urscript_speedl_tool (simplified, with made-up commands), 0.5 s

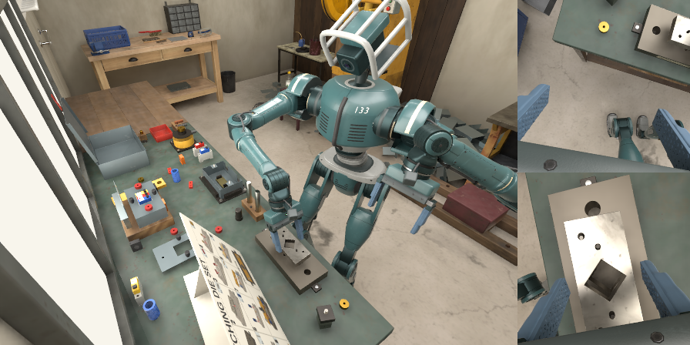R 76 708 565, 20 93 -31, -83 -1 -55, 76. L 329 536 507, -25 95 -19, -61 0 79, 110. Base. Camera 788, -2 61 79, 100 3 0

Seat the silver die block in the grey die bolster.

right: speedl(in_tool([-0.008, -0.008, -0.053, 0.01, -0.20, 0.00]), a=5)
right: rq_move(79)
left: speedl(in_tool([0.000, 0.000, 0.000, 0.00, 0.00, 0.00]), a=5)
left: rq_move(0)
set_base([0.000, 0.000, 0.000])
